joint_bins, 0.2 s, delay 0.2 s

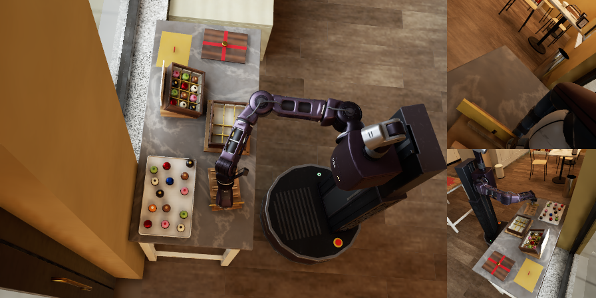R joints 85 27 -104 82 110 -42 -37, 524 9 850, -1 -1 -100, 17 99 -1, 0, tips 12 34 105, 14 46 106, 6 37 58, -9 34 52, -18 33 47. Torso joints 624. Base. Camera 760 400 2683, -14 -32 -94, -98 20 8

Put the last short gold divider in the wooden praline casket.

134 147 131 143 129 123 127 0 128 128 128 128 128 128 128 128 128 128 128 128 128 128 128 128 128 128 128
